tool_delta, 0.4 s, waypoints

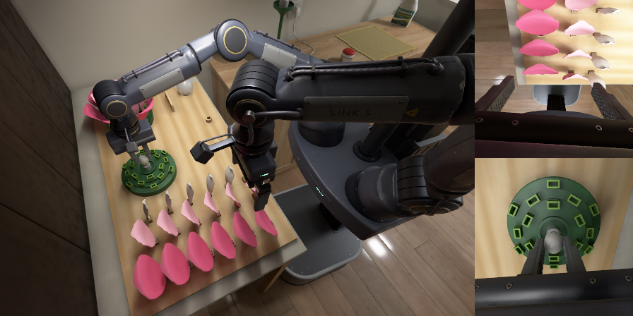R -278 583 428, 0 100 0, -86 0 -51, 26. L 28 427 256, 0 100 0, -36 0 93, 110. Base. Camera 684, 1 80 59, 100 -2 0

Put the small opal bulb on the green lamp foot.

R500501501500500597495 L500500500 B500500500
